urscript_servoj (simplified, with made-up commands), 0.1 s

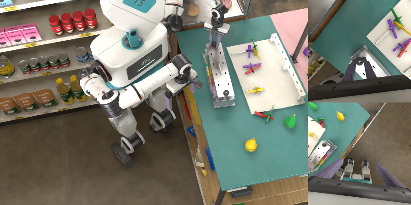R joints 122 10 -89 90 -59 96 -98, 373 14 367, 0 0 -100, 0 -100 0, 128. L joints 46 138 -86 134 97 -48 -72, 121 500 117, 0 -1 -100, 92 39 0, 29. Torso joints 376. Base. Camera 964 -540 1728, -42 29 -86, 64 76 -6
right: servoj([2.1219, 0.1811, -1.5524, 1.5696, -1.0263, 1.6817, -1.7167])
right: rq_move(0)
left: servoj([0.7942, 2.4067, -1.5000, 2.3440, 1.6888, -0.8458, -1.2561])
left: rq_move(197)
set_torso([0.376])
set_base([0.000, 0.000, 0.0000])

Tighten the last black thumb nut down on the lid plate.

right: servoj([2.1226, 0.1812, -1.5518, 1.5685, -1.0257, 1.6828, -1.7172])
left: servoj([0.8090, 2.4091, -1.5036, 2.3464, 1.6777, -0.8563, -1.4869])
left: rq_move(211)
set_base([0.000, 0.000, -0.0003])
